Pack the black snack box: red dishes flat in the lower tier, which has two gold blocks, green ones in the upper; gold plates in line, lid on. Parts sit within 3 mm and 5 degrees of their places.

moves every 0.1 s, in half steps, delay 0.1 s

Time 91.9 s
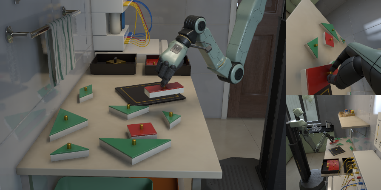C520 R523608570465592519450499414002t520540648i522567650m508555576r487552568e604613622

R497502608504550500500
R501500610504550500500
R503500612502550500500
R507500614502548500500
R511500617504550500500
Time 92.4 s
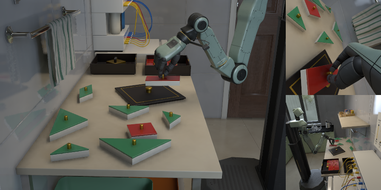C520 R524608601478592533416499446002t520540648i522567650m508555576r487552568e610616630

R514500619504550500500
R518500621502550498500
R522500623502550498500
R524500623504550500500
R528500625504548500500
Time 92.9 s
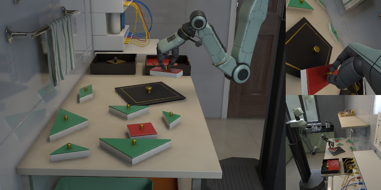C520 R530608634496592539400499490002t520540648i522567650m508555576r487552568e616617636

R530500624502546498500
R534500624502546498500
R536500624504546498500
R538500622504546498500
R540500622504544498500
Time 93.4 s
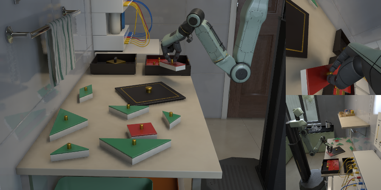C520 R540608668513592537406500534002t520540648i522567650m508555576r487552568e619618641

R542500622504542498500
R544498620502542500500
R545498614502540500500
R543500604504536498500
R532502578504526498500
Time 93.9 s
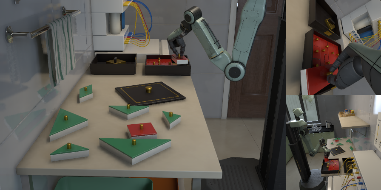C520 R553608700527592529426500568002t520540648i522567650m508555576r487552568e616617646

R522506551502516498500
R511508527502508498500
R504508508
R500506500
Rt502509498
